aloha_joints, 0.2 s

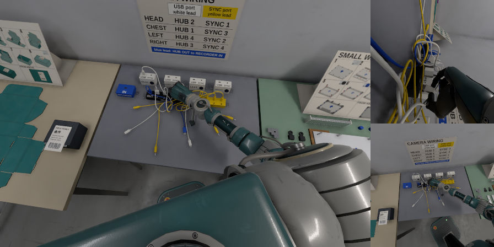R joints 9 26 -31 79 -68 -3 34, 609 -152 56, 84 -26 -48, 40 89 21, 5, tips 17 32 107, 19 59 109, 7 45 62, -10 43 55, -22 42 51. Torso joints 843. Base. Head -18 65. Camera 107 -24 741, 40 -13 -91, -31 -95 0
[0.155, 0.455, -0.544, 1.381, -1.183, -0.052, 0.601, 0.05, 0.017, 0.032, 0.107, 0.019, 0.059, 0.109, 0.007, 0.045, 0.062, -0.010, 0.043, 0.055, -0.022, 0.042, 0.051, 0.843, 0.000, 0.000, 0.000, -0.317, 1.142]

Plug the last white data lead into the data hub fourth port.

[0.155, 0.402, -0.462, 1.335, -1.202, 0.033, 0.600, 0.00, 0.019, 0.046, 0.100, 0.021, 0.046, 0.101, 0.007, 0.045, 0.063, -0.011, 0.044, 0.056, -0.022, 0.042, 0.051, 0.843, 0.000, 0.000, 0.001, -0.316, 1.142]
